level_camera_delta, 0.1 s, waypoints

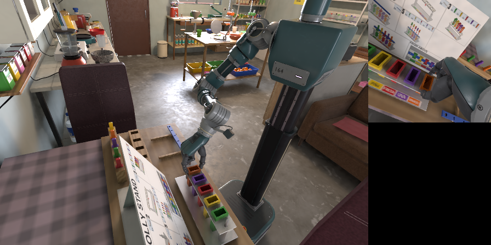R 65 552 485, 9 98 -17, -92 2 -39, 28, tips 15 16 125, 15 73 125, 6 45 63, -10 43 56, -22 42 51. Camera 673, 3 58 82, 100 -6 0

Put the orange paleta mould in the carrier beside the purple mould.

R500500500500500500502t500498500i500502500m500500500r500499500l501499501
